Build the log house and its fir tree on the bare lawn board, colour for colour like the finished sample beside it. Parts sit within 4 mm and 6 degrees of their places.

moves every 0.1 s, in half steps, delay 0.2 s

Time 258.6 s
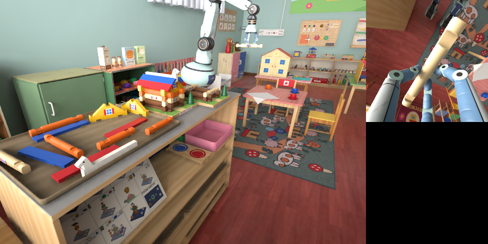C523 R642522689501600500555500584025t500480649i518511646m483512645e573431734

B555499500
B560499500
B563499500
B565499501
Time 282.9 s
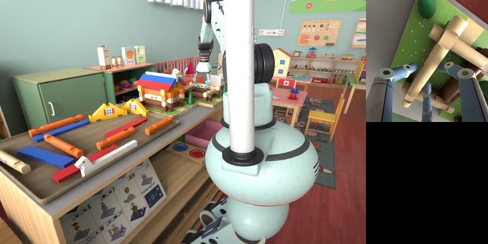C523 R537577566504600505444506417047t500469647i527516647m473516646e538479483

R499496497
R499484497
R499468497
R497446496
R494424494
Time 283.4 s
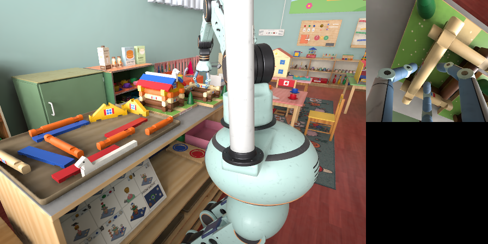C523 R537573566504600505444506417047t500469647i527516647m473516646e538477482

R490406490500502500500
R488398484
R482398479500506500500
R476400473497510501500
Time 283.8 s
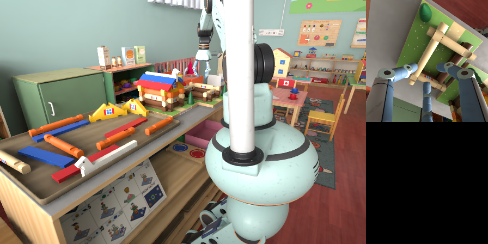C523 R535554563504600506443507418047t500469647i527516647m473516646e537468476

R465408463497516501500
R457414454498522504500
R449430443496528503500
R444450436496532503500
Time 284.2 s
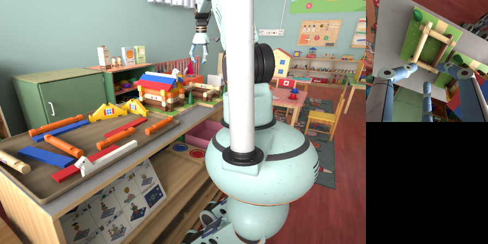C523 R528533555503600505433506426047t500469647i527516647m473516646e535457467

R437472432496534503500
R435488431496536503500
R437502432495536504500
R436512429494536503500
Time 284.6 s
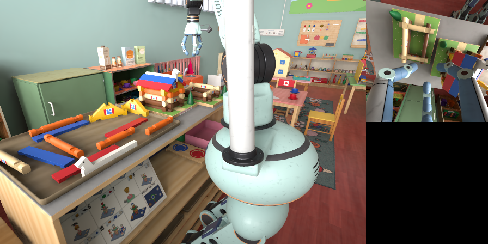C523 R514526541502600503416503445047t500469647i527516647m473516646e530449455

R436514429495536502500
R438514430495538502500
R436514429496538503500
R437514432496536503500
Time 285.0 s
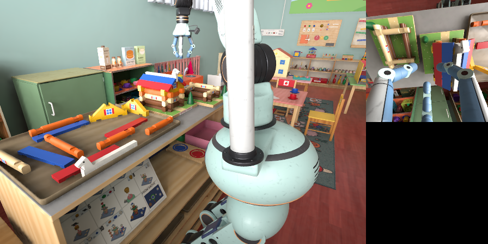C523 R500528525501600499404500471047t500469647i527516647m473516646e527444445

R435514431495536502500
R435516431495536502500
R437514432495536502500
R438514430495536502500
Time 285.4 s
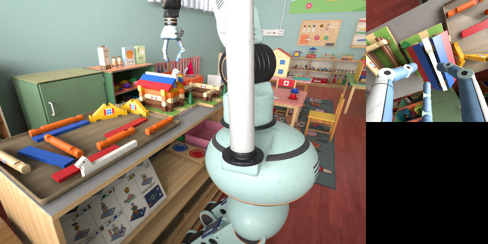C523 R484532507499600497400499502047t500469647i527516647m473516646e524441438

R438514430495538502500
R436514429494538499500
R435514431494536499500
R437514432495536502500
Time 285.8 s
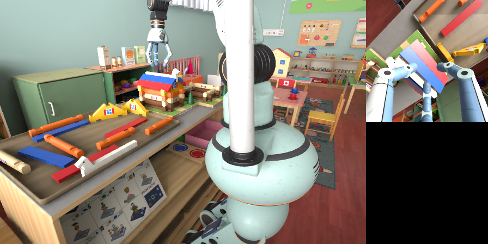C523 R470535491498600494405500530047t500469647i527516647m473516646e521440432

R437514432495536502500
R437514432494536499500
R435514431494538499500
R436514429494538499500
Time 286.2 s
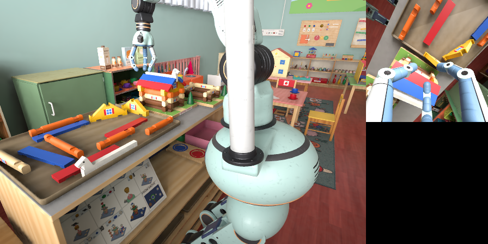C523 R457538478496600492414501552047t500469647i527516647m473516646e518440429

R438514430494536499500
R437514432494536499500
R435516431494536499500
R437514432494536499500
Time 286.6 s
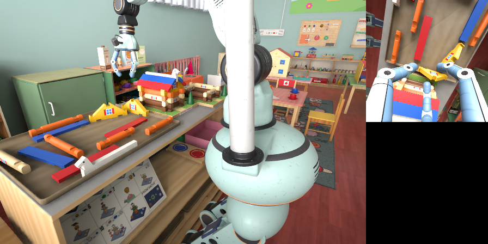C523 R443541462494599489433504574047t500469647i527516647m473516646e512441426

R435514431492536498500
R435514431492536498500
R436516429492536498500
R436514429492538498500
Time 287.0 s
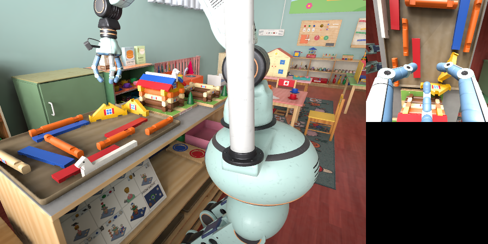C523 R429545447493599486455509589047t500469647i527516647m473516646e505445424

R435514431492538498500
R437514432493536496500
R437514432493536496500
R441514436495532497500
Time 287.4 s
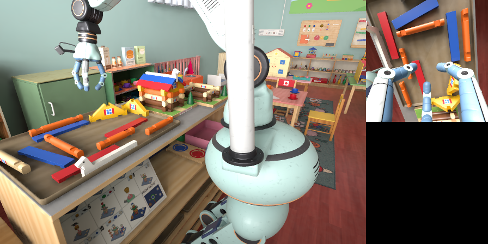C523 R414548431491598483482515597047t500469647i527516647m473516646e496449421

R465508460496520500500
R489502487
hold
R502500501
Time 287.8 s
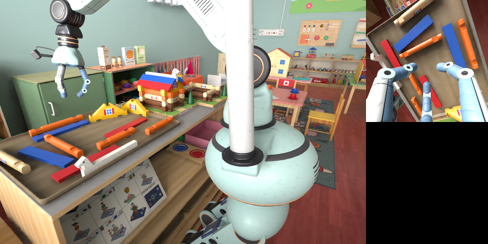C523 R406550422490598482498518598047t500469647i527516647m473516646e491453418

R496502495500502500500
R472506471496516498500
R446512444493528496500
R434516428494534494500
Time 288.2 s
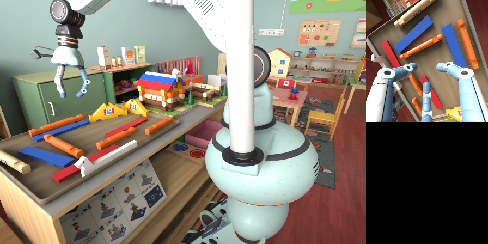C523 R404550419489598481503519598046t500469647i527516647m473516646e489454417

R434518428494536494500
R432522427493534496500
R431528426493532496500
R434538428493526496500
